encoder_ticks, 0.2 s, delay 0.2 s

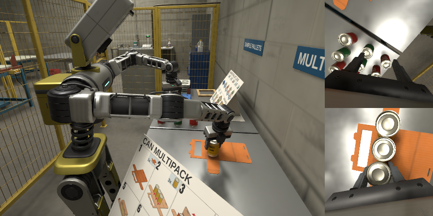R joints 85 -1 -117 37 -51 63 109, 566 17 56, -6 33 -94, 99 15 -1, 53. L joints 111 70 -115 111 95 -83 -43, 400 330 172, 0 0 -100, -99 -14 0, 79. Torso joints 474. Base. Camera 301 -742 563, 4 93 -37, 100 -5 -2
3017,2033,715,2468,1473,2760,3288,53,3312,2841,745,3309,3128,1103,1564,79,474,0,0,2048

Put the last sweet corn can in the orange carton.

3017,2032,715,2466,1473,2761,3287,79,3312,2841,745,3309,3128,1103,1564,79,474,0,0,2048
